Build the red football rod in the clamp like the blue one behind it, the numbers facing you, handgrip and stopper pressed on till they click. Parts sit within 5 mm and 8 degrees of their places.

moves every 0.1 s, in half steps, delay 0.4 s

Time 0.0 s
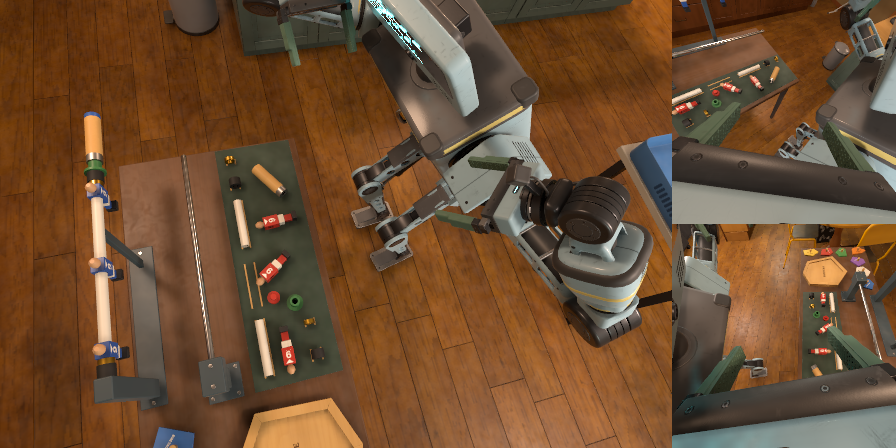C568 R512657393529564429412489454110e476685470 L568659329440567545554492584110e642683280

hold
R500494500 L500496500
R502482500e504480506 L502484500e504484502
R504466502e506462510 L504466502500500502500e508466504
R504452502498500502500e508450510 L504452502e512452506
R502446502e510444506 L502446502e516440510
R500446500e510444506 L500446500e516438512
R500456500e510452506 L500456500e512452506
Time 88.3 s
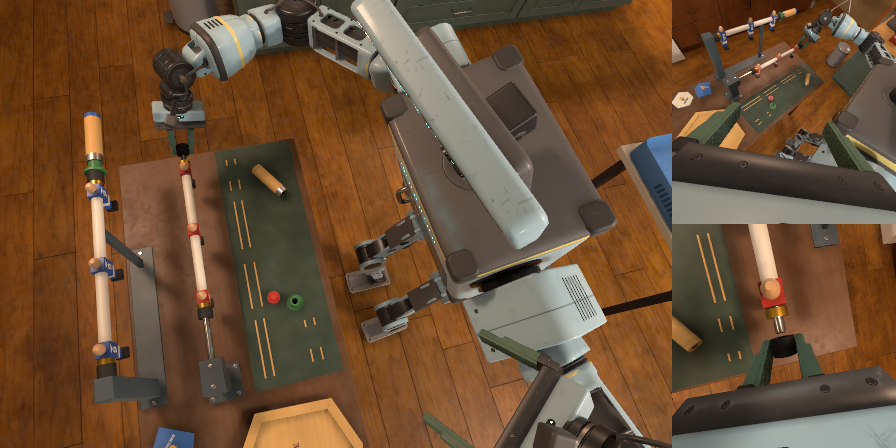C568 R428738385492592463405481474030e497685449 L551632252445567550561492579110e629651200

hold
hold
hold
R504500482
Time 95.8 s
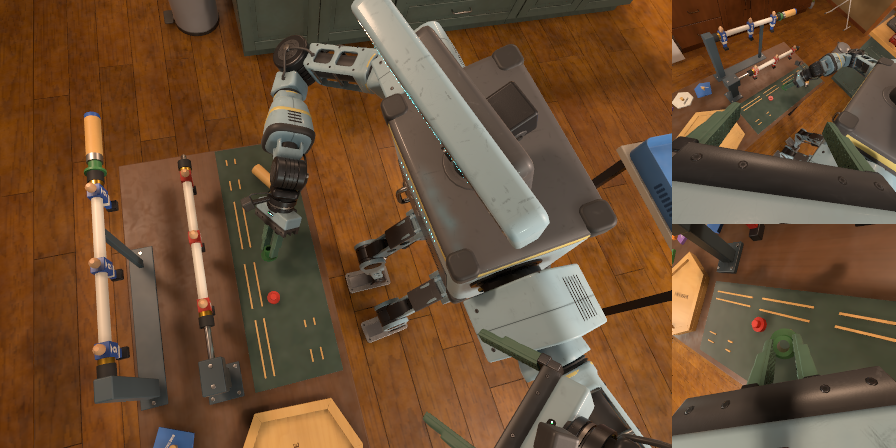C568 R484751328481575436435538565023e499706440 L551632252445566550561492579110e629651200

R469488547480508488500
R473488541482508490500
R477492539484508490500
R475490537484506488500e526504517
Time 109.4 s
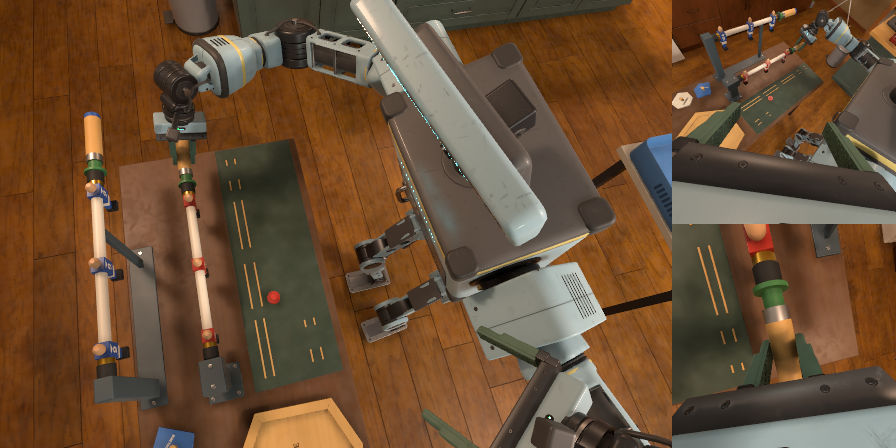C568 R429738378491593464405481475030e496698442 L550632252445567550561492578110e629651200

R498500506
R498500508
hold
hold
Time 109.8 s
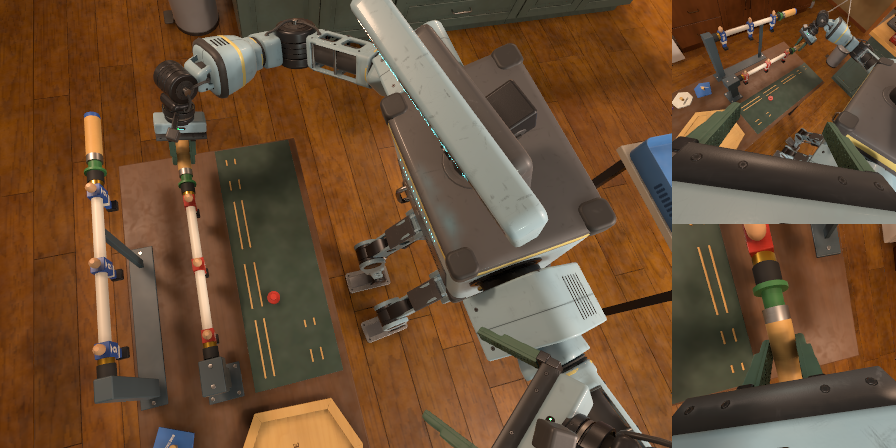C568 R429738378491593464405481475030e496698442 L551632252445567550561492579110e629651200

R498500504
R498500500500500500516
hold
hold
hold
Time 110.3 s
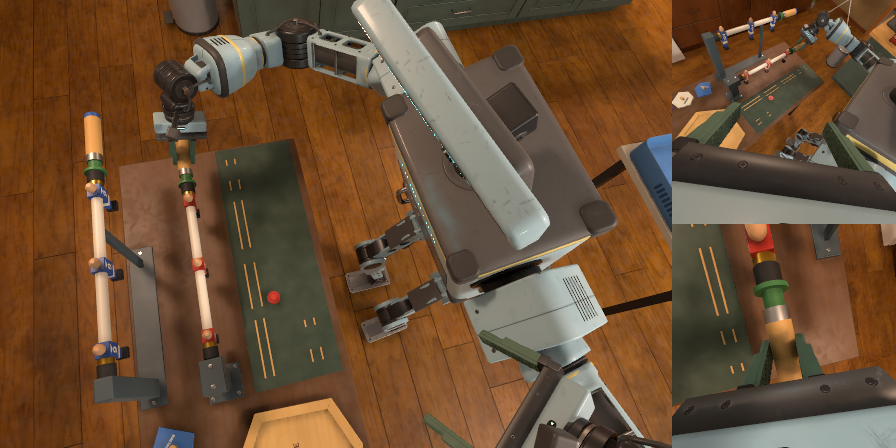C568 R429738378491593463405481475030e497698443 L551632251445567550561492579110e629651200

hold
hold
R504476510
R510450512498500500488
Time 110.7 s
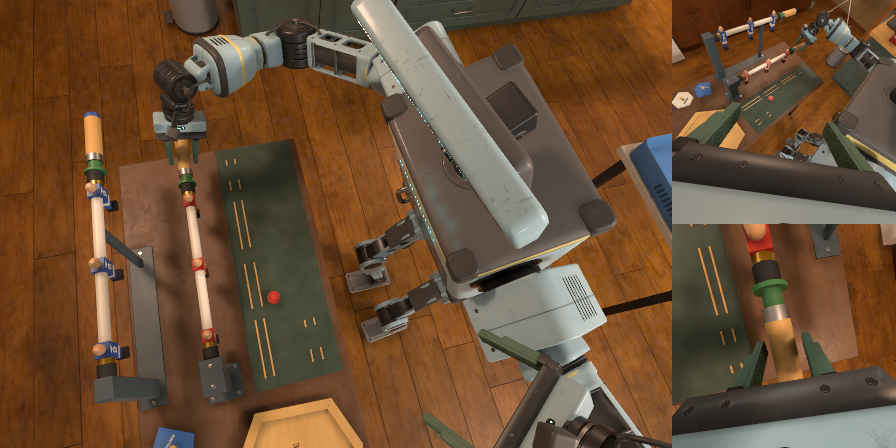C568 R429738378491593463405481475046e497698443 L551632252445567550561492579110e629651200

R526438489494504498500
R547442455490506496500
R558452435486508496500
R560472425486508496500
R562496421486508494500e504510498
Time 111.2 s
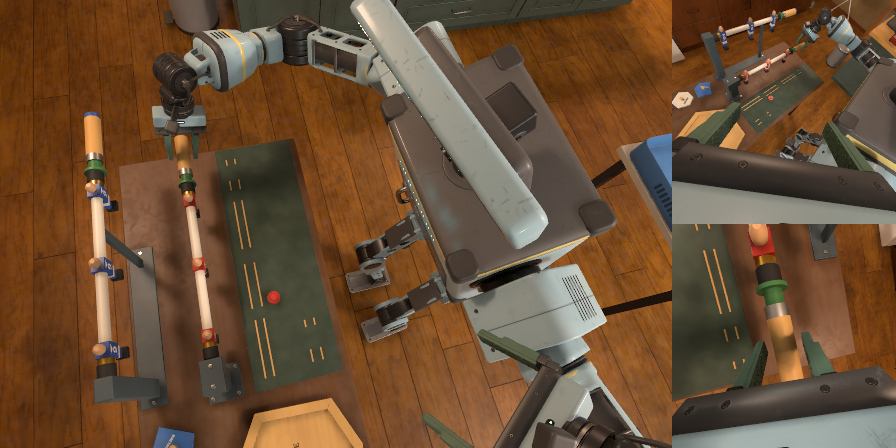C568 R430733380491592463405481475041e497696444 L550632252445567550561492579110e629651200

R562514421484510494500
R562528423482510494500
R562538423482510494500
R558540427482508494500
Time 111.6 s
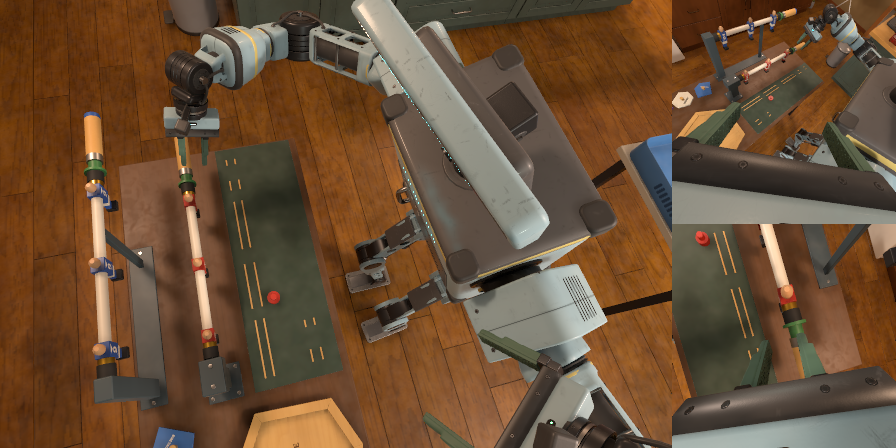C568 R442723367491589455403481482034e498696446 L551632252445567550561492579110e629651200

R558544427484508494500
R556548429484508492500
R556548431484508492500
R558548429484506494500
